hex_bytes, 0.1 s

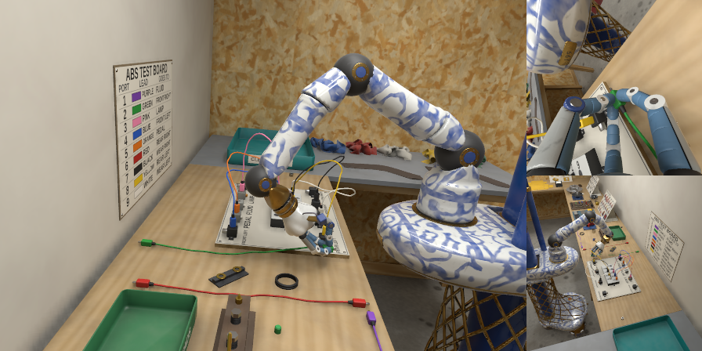R 197 462 878, 72 68 15, -67 73 -11, 6, tips 0 -7 143, 14 4 145, -11 4 145. Base. Camera 516, 2 31 95, 100 -8 0

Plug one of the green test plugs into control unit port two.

7907217067757B08A2EB4800800800800800800800800800800800800
